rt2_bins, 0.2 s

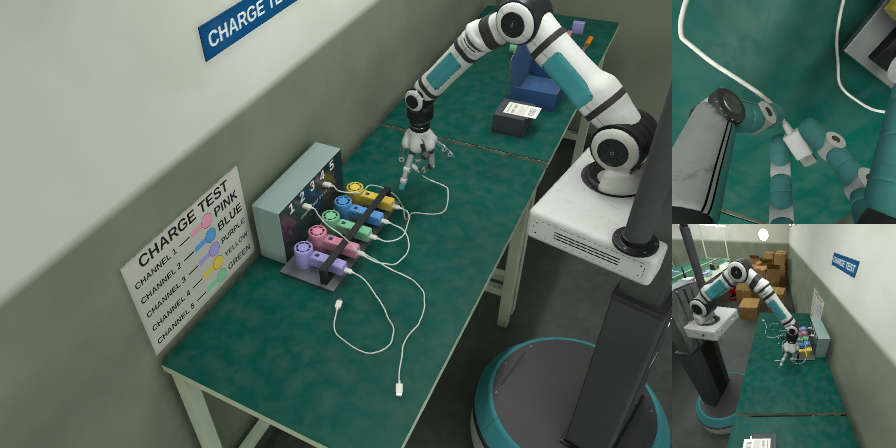R 623 -17 100, -1 1 -100, 99 -15 -1, 18, tips 0 -14 143, 110 -36 132, 14 13 145, -13 13 145, -109 -35 132. Base. Camera -248 1257 1218, 53 -54 -65, -75 -65 -7

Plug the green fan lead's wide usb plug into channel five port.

0 146 167 137 125 105 150 255 128 129 128 126 129 130 127 126 127 129 127 128 131 129 130 128 128 128
